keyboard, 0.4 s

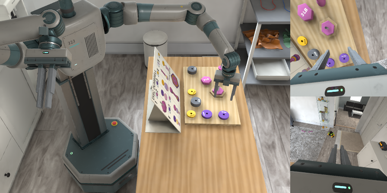R -329 622 581, -5 51 -86, -100 -1 5, 14. L 376 1196 1130, 0 100 0, 95 0 -31, 78. Base. Camera 1290, -4 72 69, 100 5 0

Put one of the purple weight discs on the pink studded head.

L> d1 f8 s52
